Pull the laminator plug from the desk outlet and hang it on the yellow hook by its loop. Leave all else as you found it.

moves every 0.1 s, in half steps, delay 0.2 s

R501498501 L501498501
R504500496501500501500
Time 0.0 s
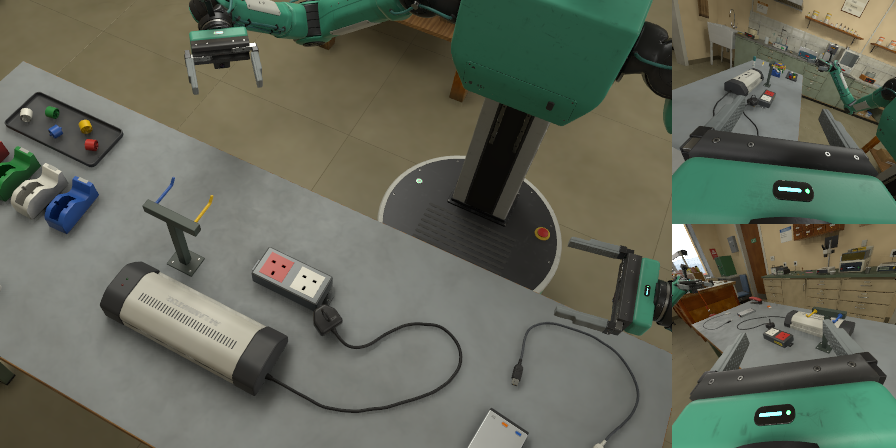C557 R454729470523507403403495477110e492780578 L594724370406507533532487594110e708765403

R508502488504498501496
R517508472510496504500
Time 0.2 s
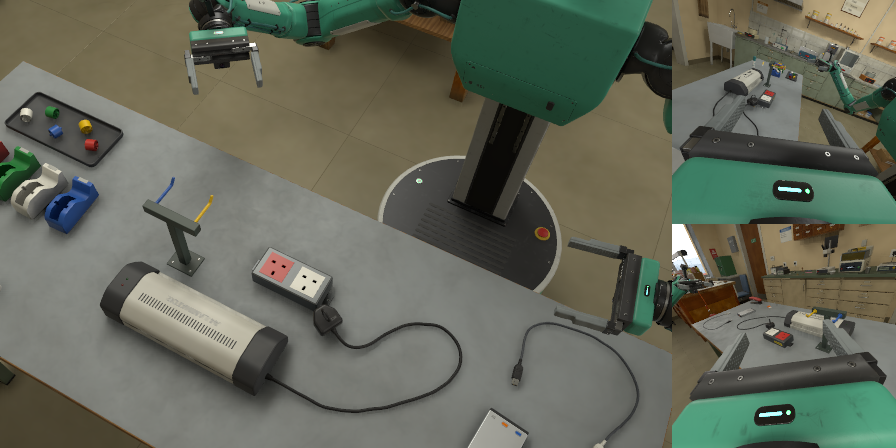C557 R454729470523508403403495477110e492780578 L593724370406507533532487594110e708765403

R525514453519494506497
R533520433525492508500
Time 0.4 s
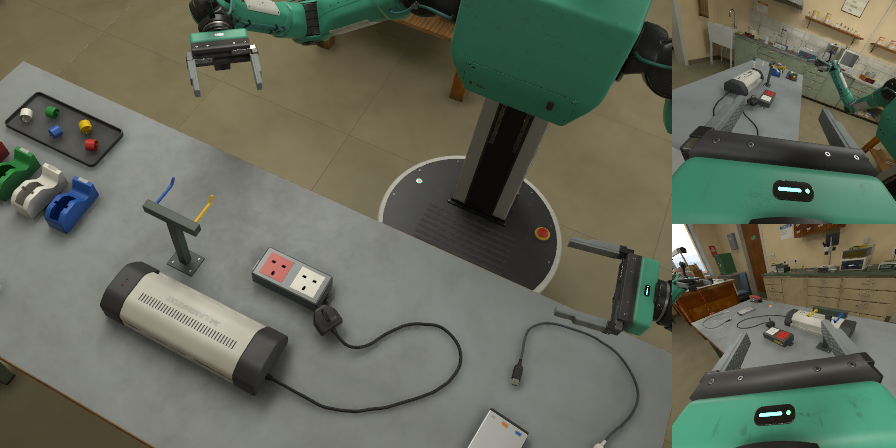C557 R455729469524510403403495476106e491779578 L593724370406507533532487594110e708765403

R539524420529492510495
R544528411533490511500
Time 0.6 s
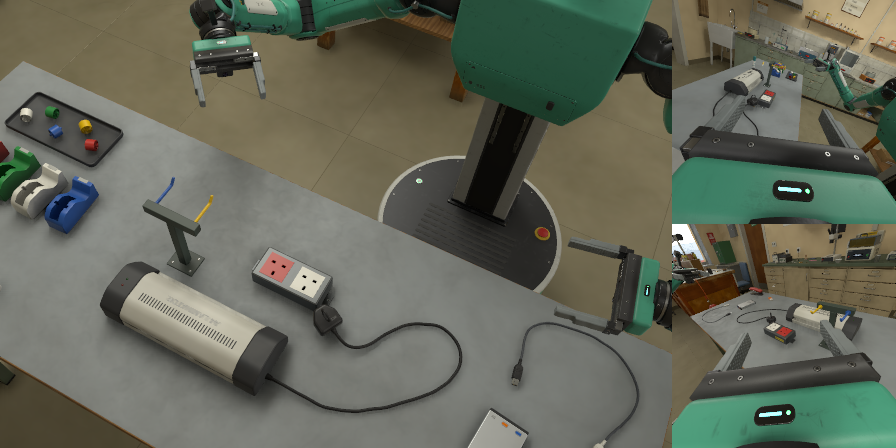C557 R458731463526517405404495473103e488775578 L593724370406507533532487594110e708765403

R546528409535490512496
R539524420530490511500
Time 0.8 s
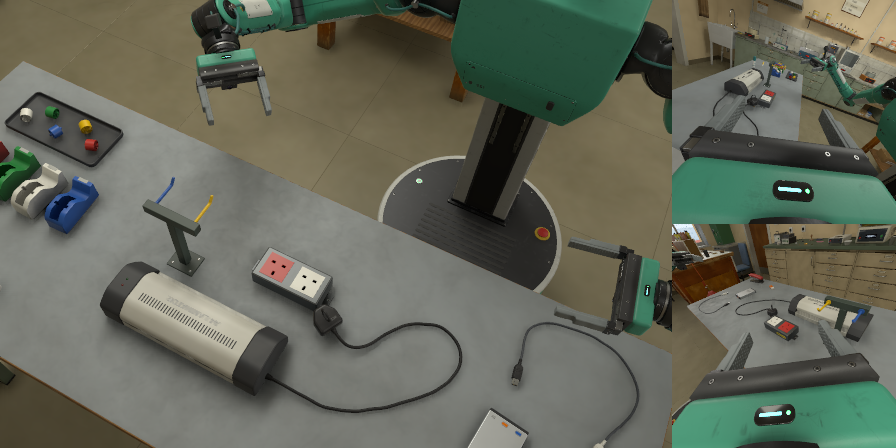C557 R462734453528529408405495469098e481768578 L593724370406507533532487594110e708765403

R532520437526494510500
R524516452520496507500e463458443
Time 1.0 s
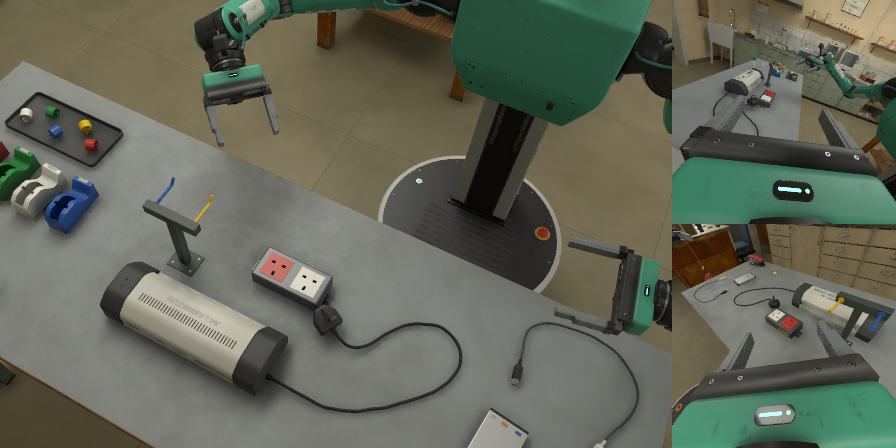C557 R467737444531541414407495465094e472756575 L593724370406507533532487594110e708765403

R524516452520494507497e478518414
R529520440523492507500e487556376
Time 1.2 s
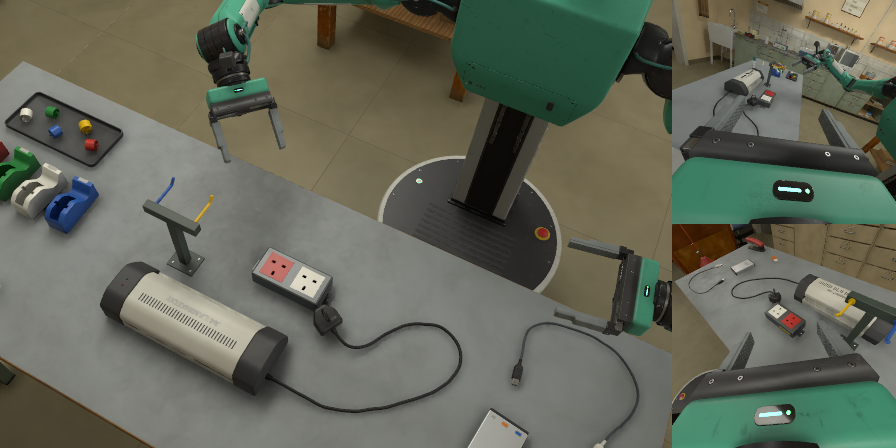C557 R470740438531549419408496462094e465744571 L593724370406507533532487594110e708765403

R534522429527492508495e489548359
R539524420530492511500
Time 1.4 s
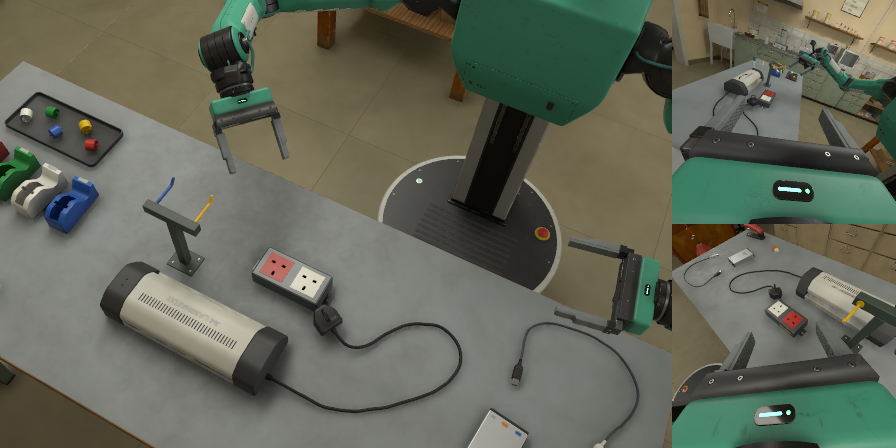C557 R472742432532556423409496459091e462745563 L593724370406507533532487594110e708764403

R542522417533490511496
R544522414535490512500
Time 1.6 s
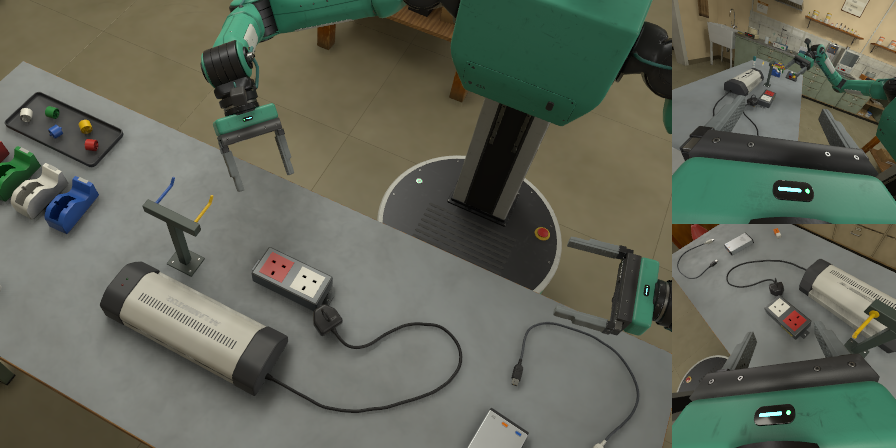C557 R475745424533564431410498456086e461751549 L593724370406507533532487594110e708765403

R543524412535490512496
R542524414533490511500
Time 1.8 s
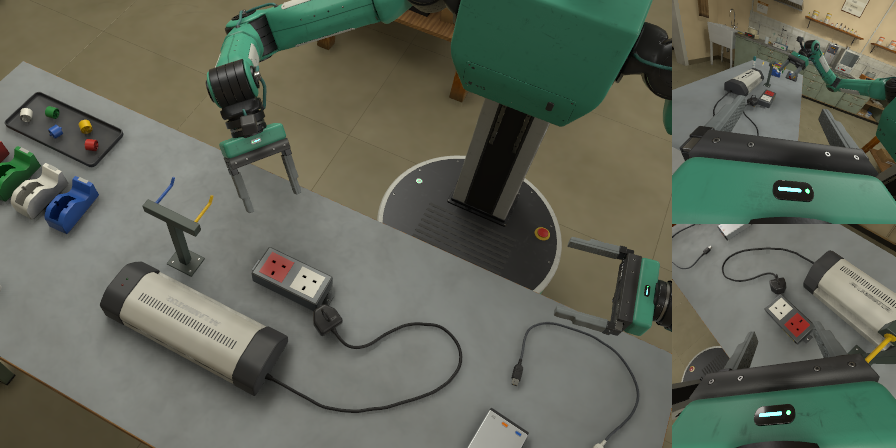C557 R479747415533574441412501453082e460751533 L594724370406507533532487594110e708765403

R540524415533490511496
R542528417530490511500
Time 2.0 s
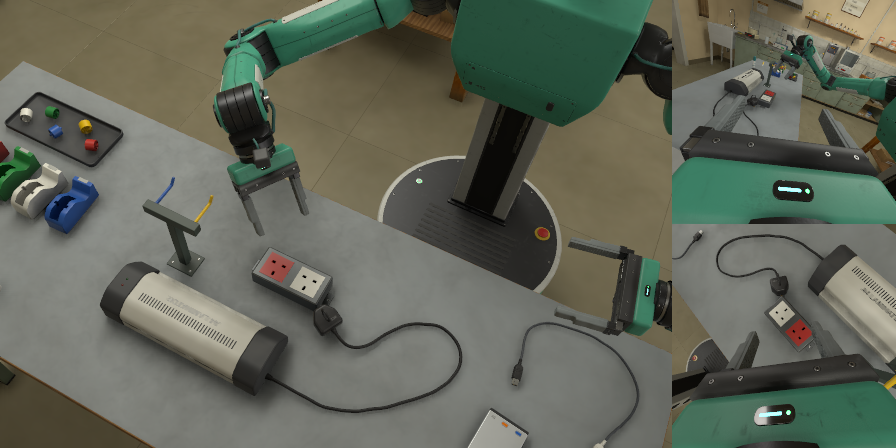C557 R484750406532582452414503450078e461750517 L594724370406507533532487594110e709765403

R543534418528490511500
R538542430522494509500
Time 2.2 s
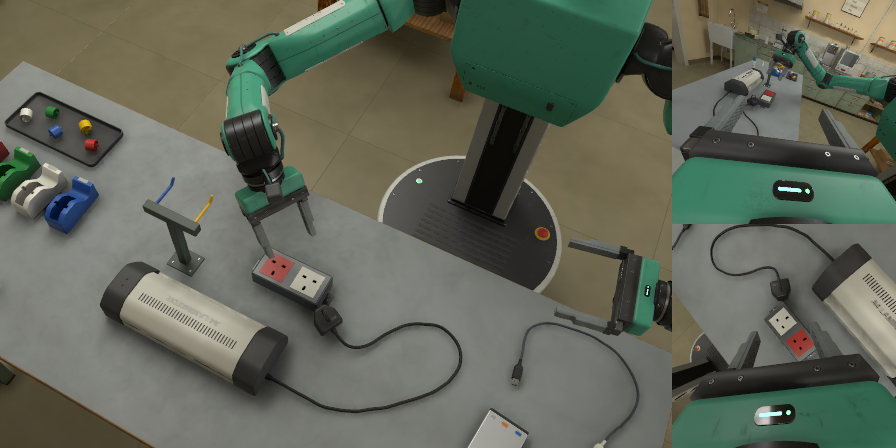C557 R488753396530588463416507447074e464748503 L594724370406507533532487594110e709765403

R535548443516496506496
R523544462
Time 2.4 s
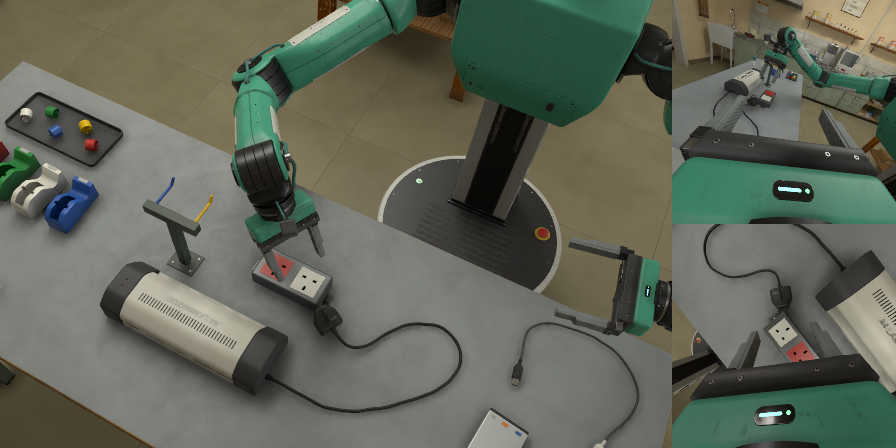C557 R492757388528592473417509444074e469745490 L594724370406507533532487594110e709765403

R517534475501498501500
R511522488
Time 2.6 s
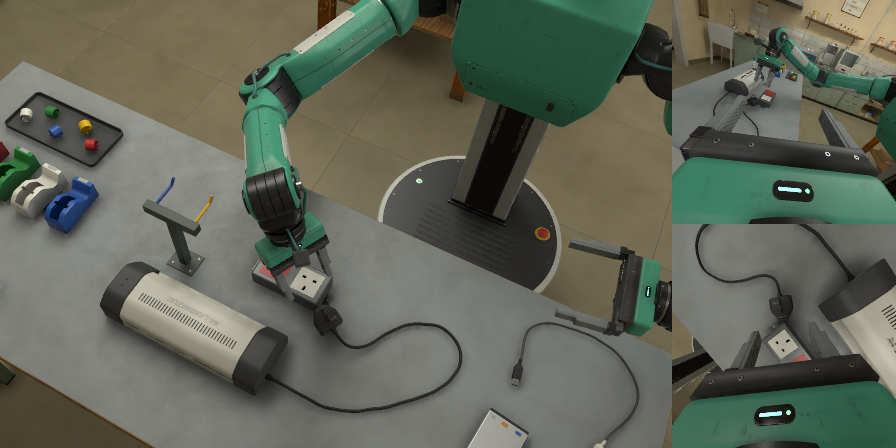C557 R496762382527594479418511444070e473743482 L594724369406507533532487594110e709765403

R507512495
hold
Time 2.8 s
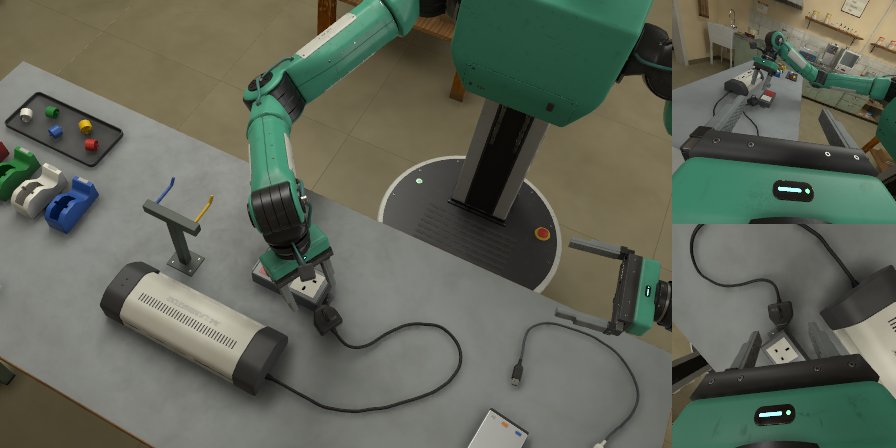C557 R497765380527594479418511444070e475744479 L594724370406507533532487594110e709765403

R500500500
hold
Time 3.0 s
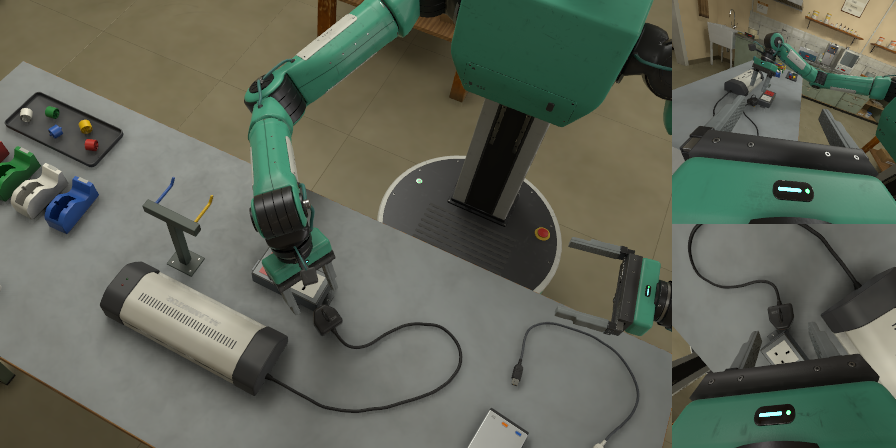C557 R498767379527594479418511444070e476745479 L594724370406507533532487594110e709765403

hold
R500498503
hold
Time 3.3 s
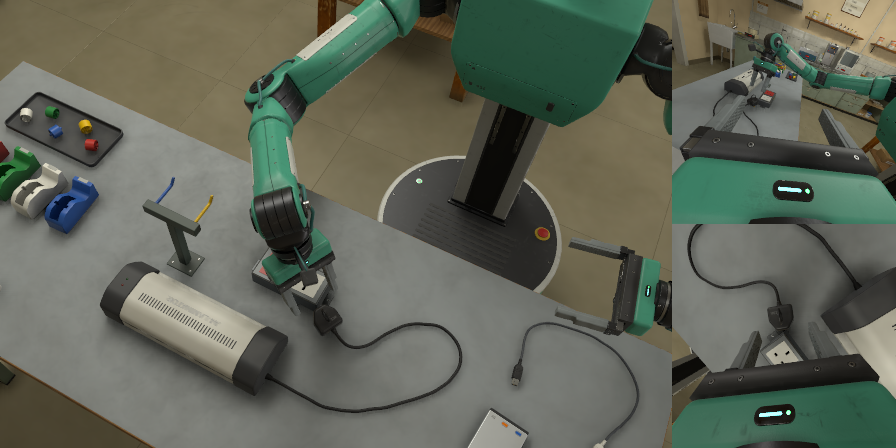C557 R498767379527594479418511444070e476745479 L594724369406507533532487594110e709765403

R499498504
R500496506
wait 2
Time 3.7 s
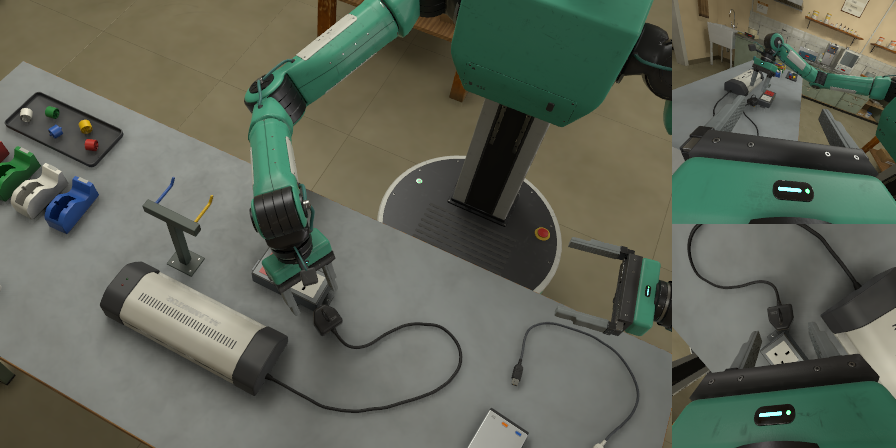C557 R497767379527594479418510444070e476745479 L594724369406507533532487594110e709765403

hold
R501506501
R506514500
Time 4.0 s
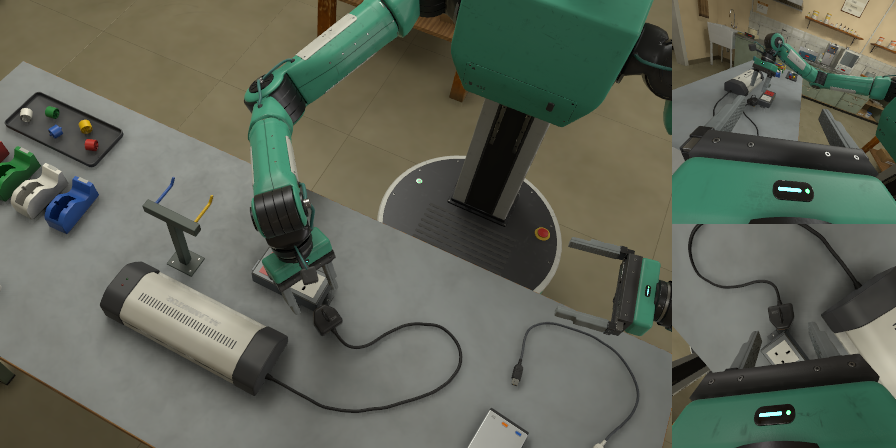C557 R498766379527594479418510444070e476745479 L594724370406507533532487594110e709765403

R514528496501502499500
R519540493
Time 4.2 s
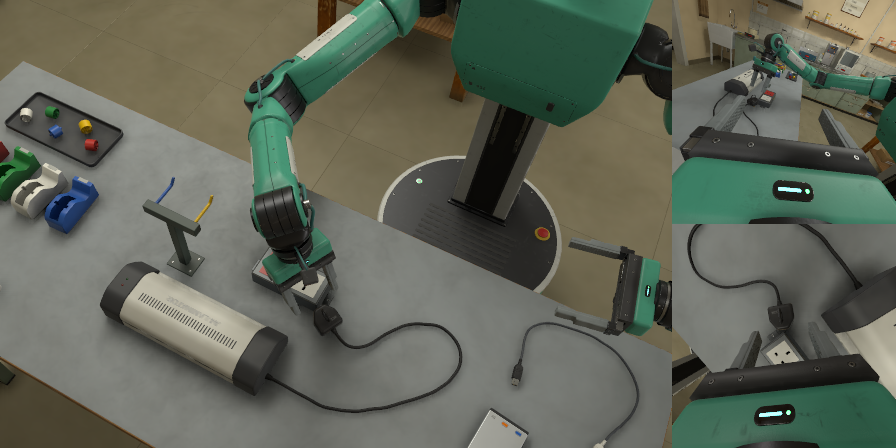C557 R498768379527594479418511444070e476745479 L594724370406507533532487594110e709765403

R519546490e521526489
R516546491501500499500
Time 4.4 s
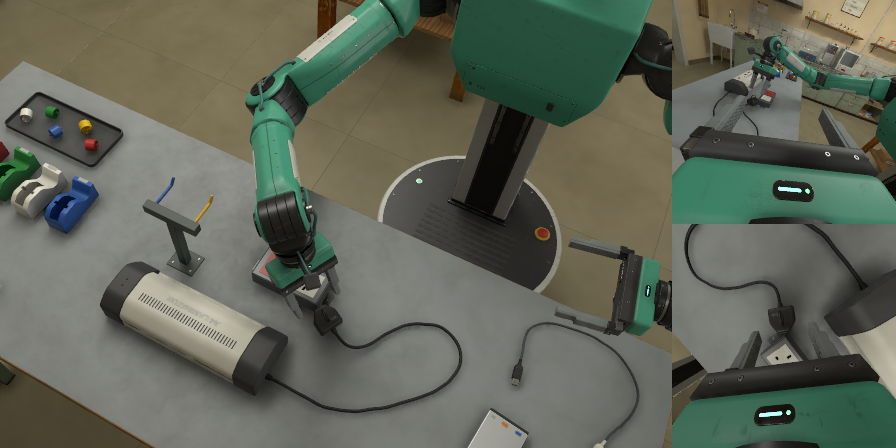C557 R499771379527594479418511444070e476746479 L594724370406507533532487594110e709765403

R515542492
R514540493
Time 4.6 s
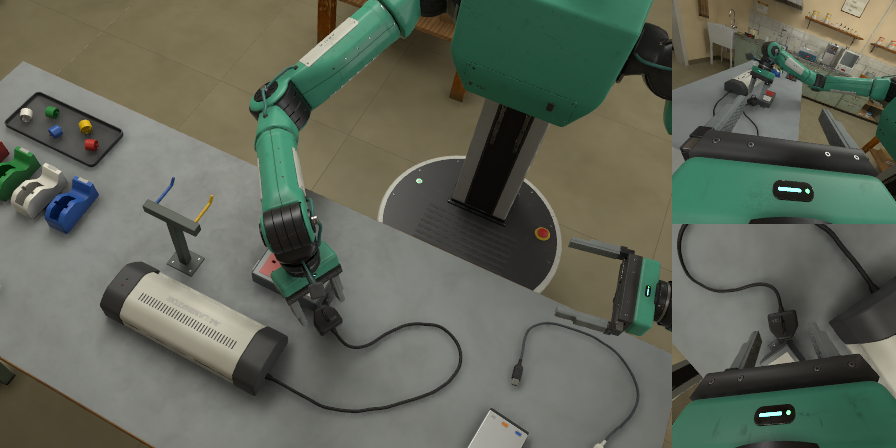C557 R501776377527594479418512444070e478749478 L594724369406507533532487594110e709765403

R510530495
R506520500
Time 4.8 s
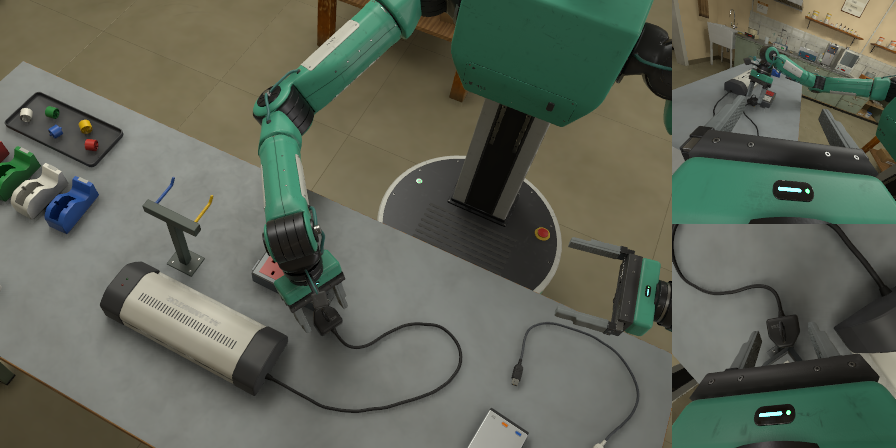C557 R503780376528594480418512445070e480751477 L594724369406507533532487594110e709764403

R501508501
hold
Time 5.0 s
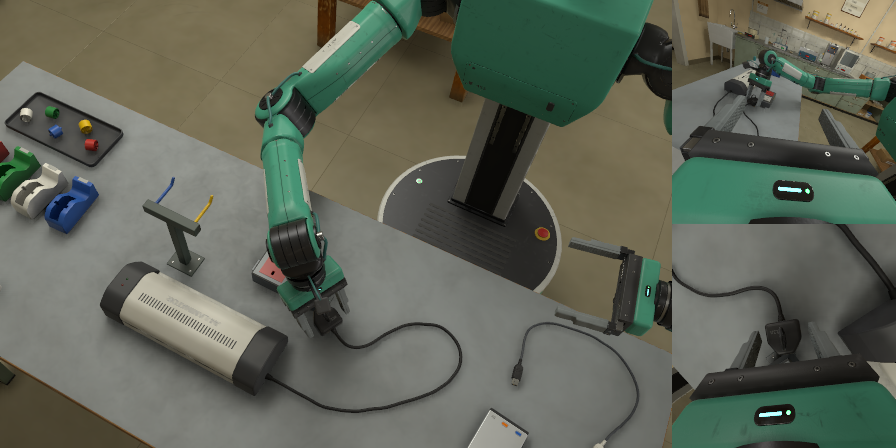C557 R504784376528594480418512445070e481753477 L594724369406507533532487594110e709764403

hold
R500498503500500500460
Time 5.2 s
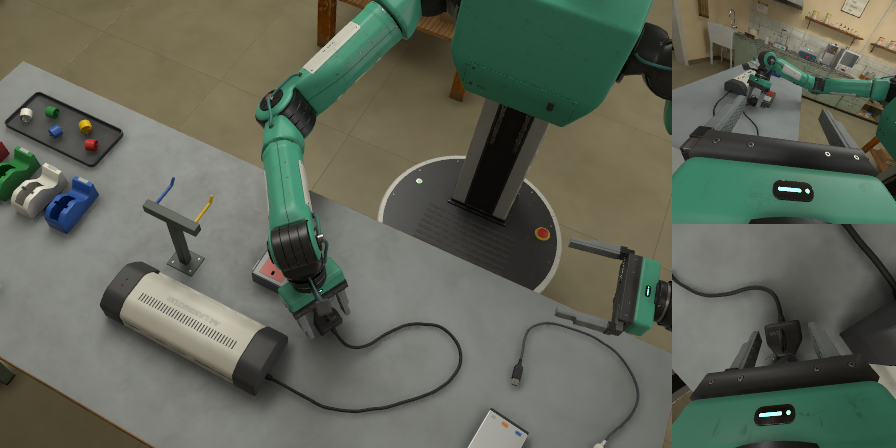C557 R504784376528594480418512445070e481753477 L594724370406507533532487594110e709764403

R500498503500500500460
R500498503500500500460
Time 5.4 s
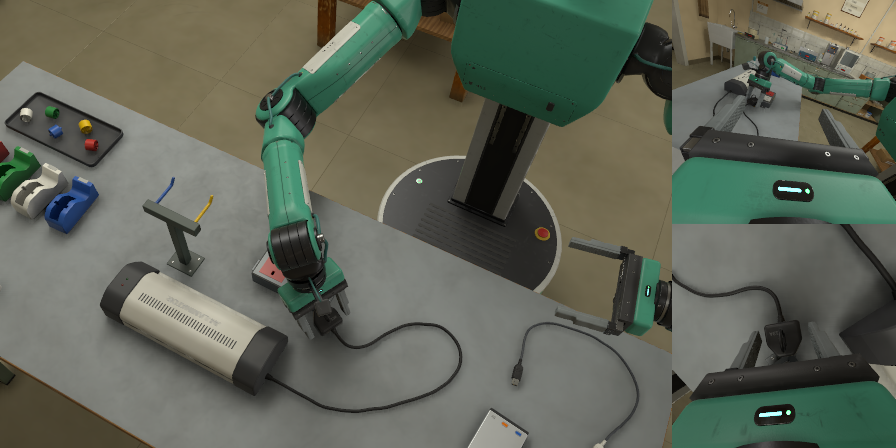C557 R504784376528594480418512445067e481753477 L594724370406507533532487594110e709764403

R500498503499500501490
R500498503499500501490
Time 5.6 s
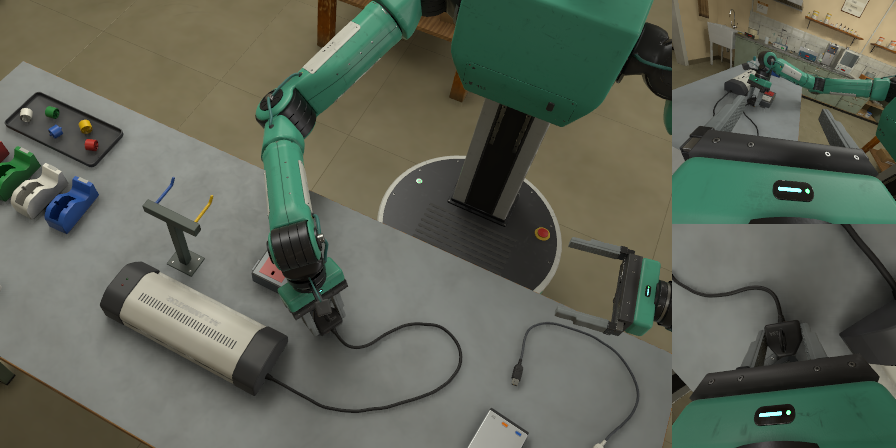C557 R504784376528594480418512445049e481753477 L594724369406507533532487594110e709764403

R500498503500500500490
hold
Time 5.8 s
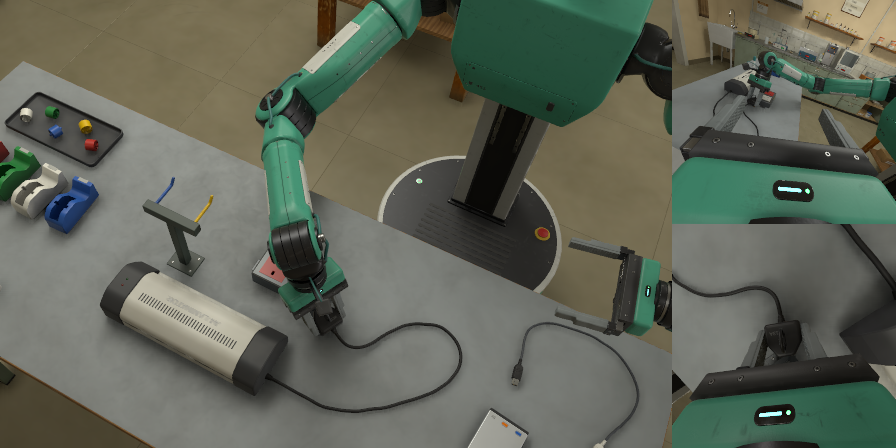C557 R504784376527594480418512444049e481753477 L594724369406507533532487594110e709764403

hold
hold
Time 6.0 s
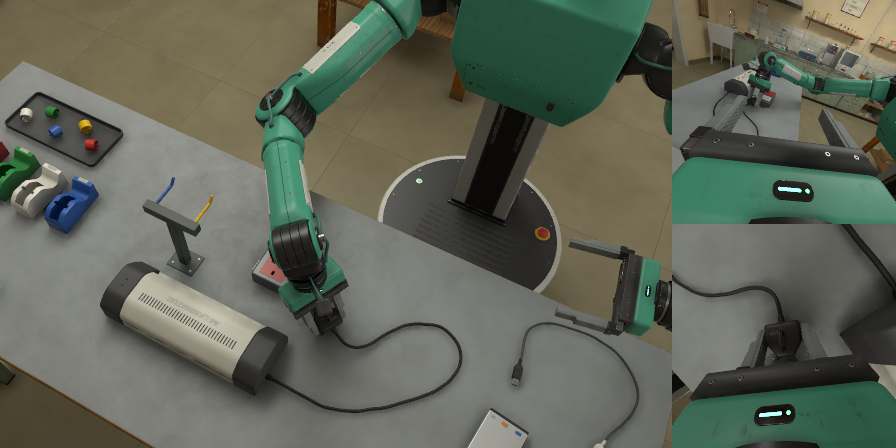C557 R504784376527594480418512445049e481753477 L594724370406507533532487594110e709764403

hold
R500488503
R502474504
R501450508500502500500
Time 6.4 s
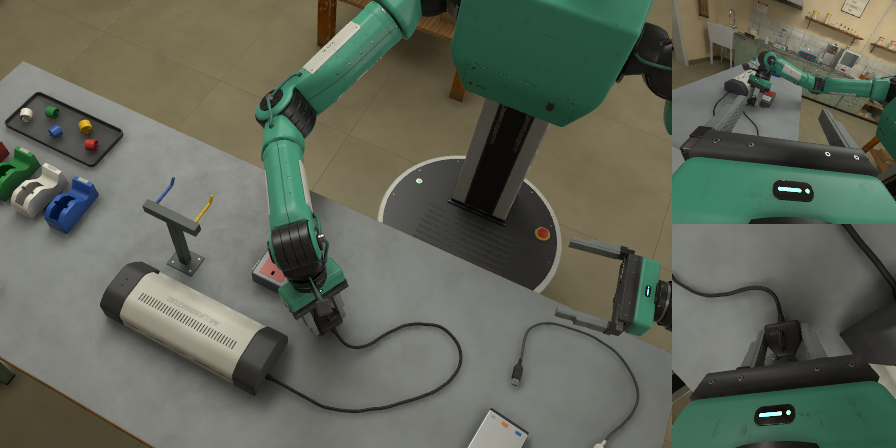C557 R504784376527594480418512445049e481753477 L594724369406507533532487594110e709764403

R497432519500504500500
R481420537500506500500
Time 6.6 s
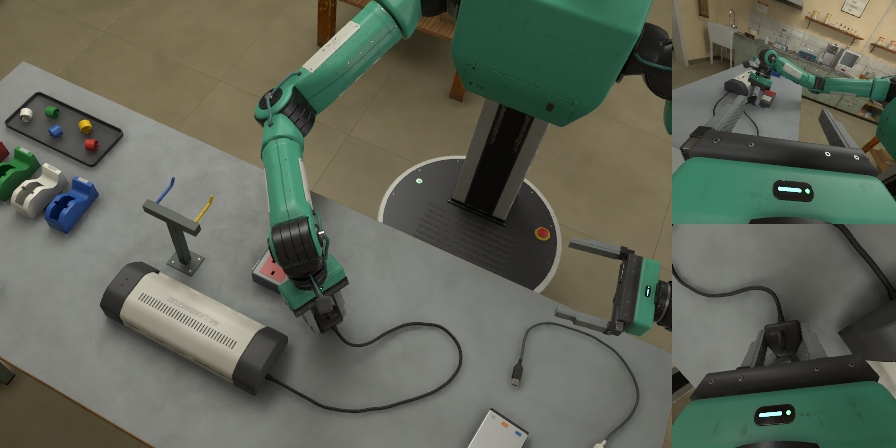C557 R504781376527594480418512445049e481752477 L594724369406507533532487594110e709764403

R465426557499508499500
R446446576499510499500
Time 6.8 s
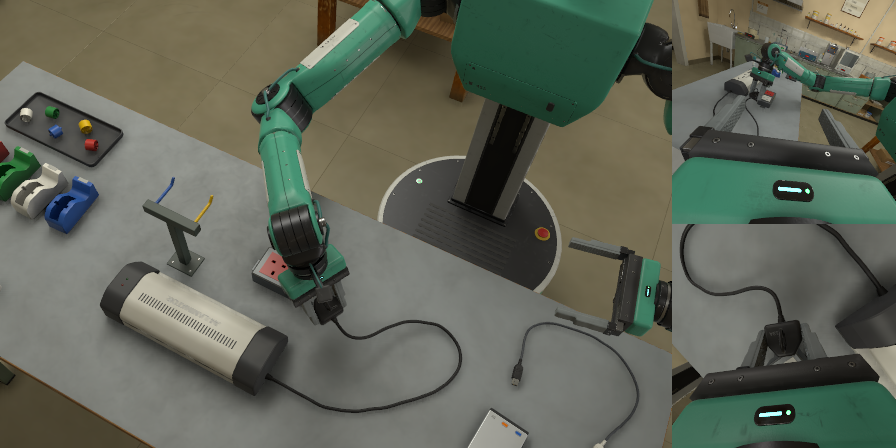C557 R504774378527594479417512446049e479750477 L594724369406507533532487594110e709764403

R436466585499512499500e456504573
R429478589500512500500e458506580
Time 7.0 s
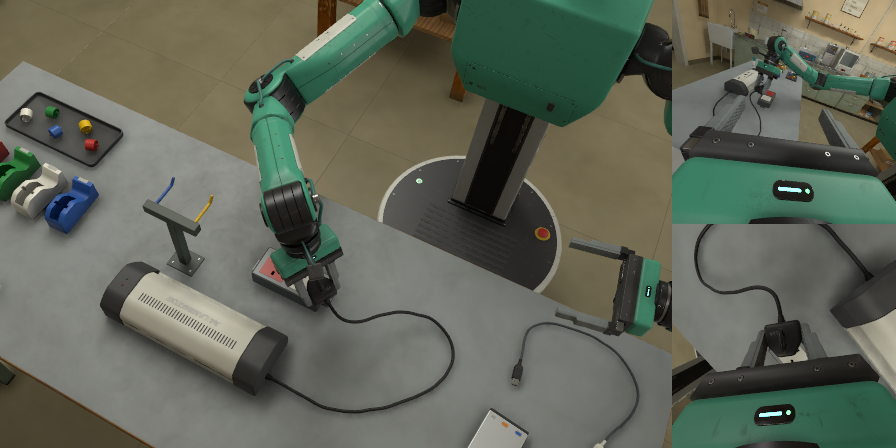C557 R500766384526594477415511449049e475747481 L594724369406507533532487594110e709764403

R429482589500512500500e461502583
R429482589500510500500
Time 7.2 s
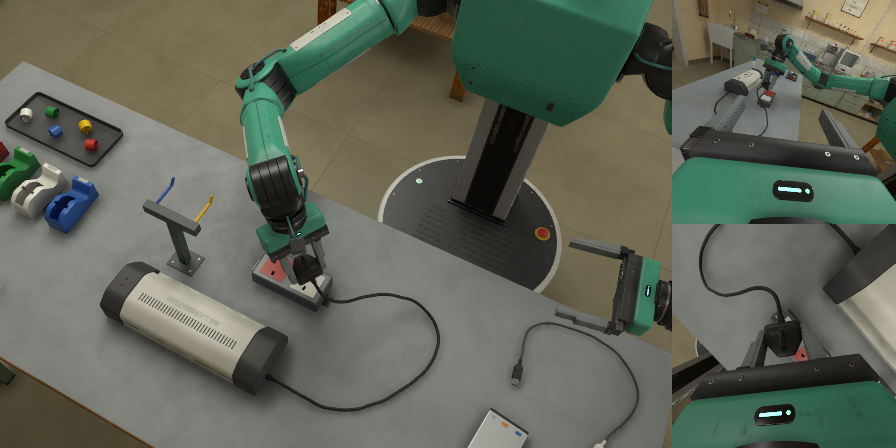C557 R492764393525594476413511453049e470747489 L594724370406507533532487594110e709765403

R429482589500510500500
R429482589499512501500
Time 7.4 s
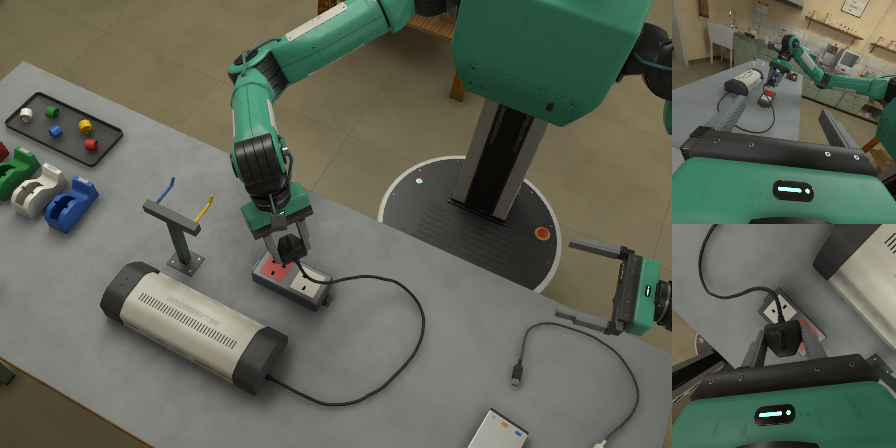C557 R485762402524594475411511456049e466748499 L594724370406507533532487594110e709765403

R429480589497512500500
R430480588499512499500
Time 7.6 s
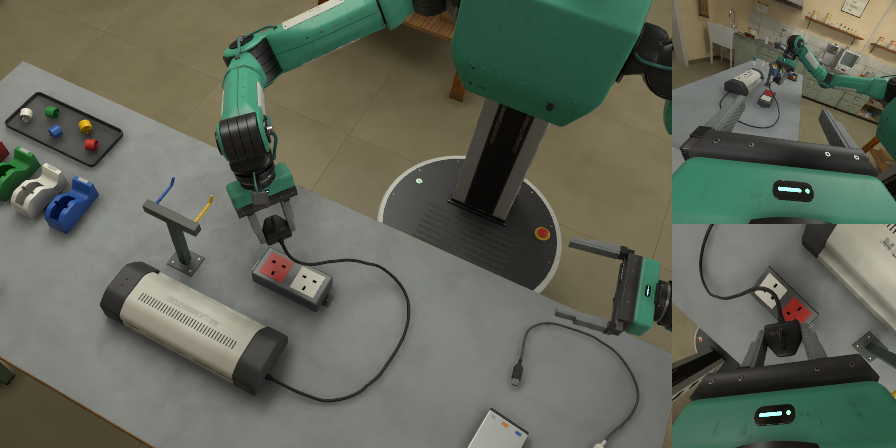C557 R478760411523594473409510460049e462747508 L594724370406507533532487594110e709765403

R430482579500512500500
R432484549500510500500
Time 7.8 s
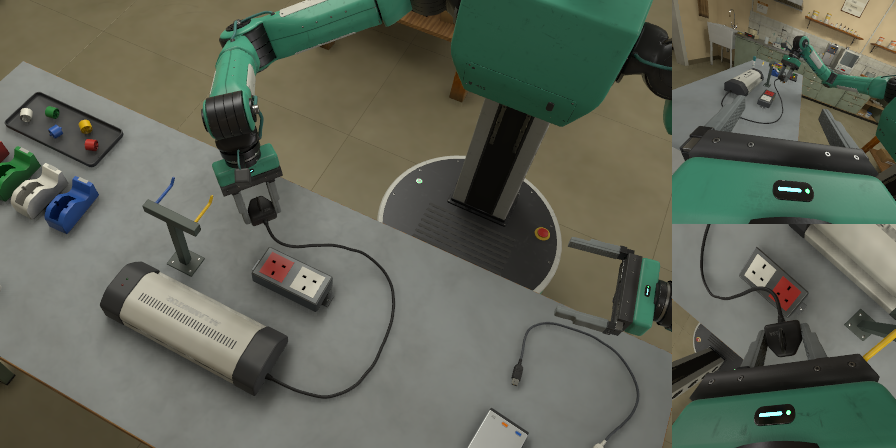C557 R470758420521593471407510464049e459745518 L594724370406507533532487594110e709765403

R435488520500506500500
R451492492500504500500
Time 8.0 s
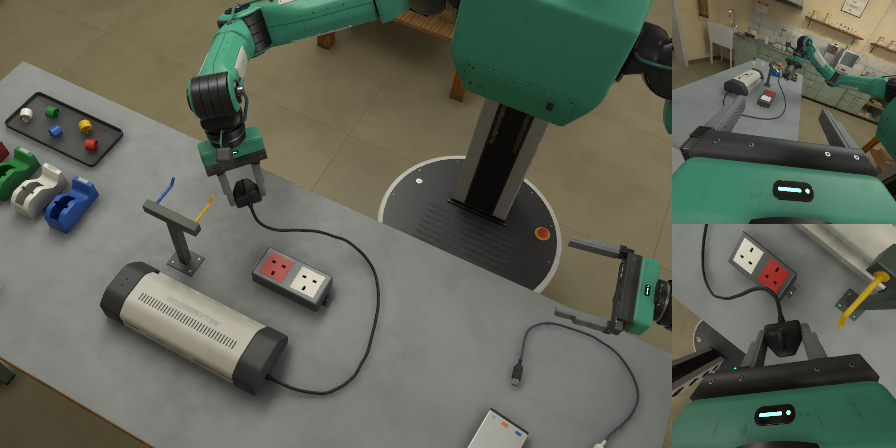C557 R463757428520593470406510468049e457743528 L594724370406507533532487594110e709765403

R468496479
R485496481
